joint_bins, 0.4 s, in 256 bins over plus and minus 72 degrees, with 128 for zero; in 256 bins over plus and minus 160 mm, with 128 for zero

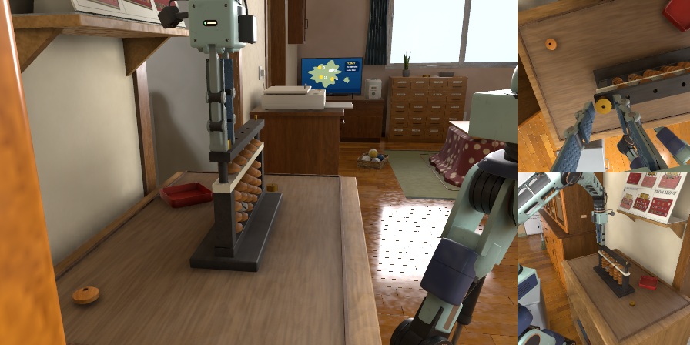R joints 54 51 54 84 -43 67 -133, 558 -210 224, 1 -1 -100, -65 -76 0, 37. Torso joints 371. Base. Camera 846 346 339, -51 -81 -27, -84 54 -2

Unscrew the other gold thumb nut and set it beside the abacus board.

119 121 111 127 142 123 209 68 129 128 128 128
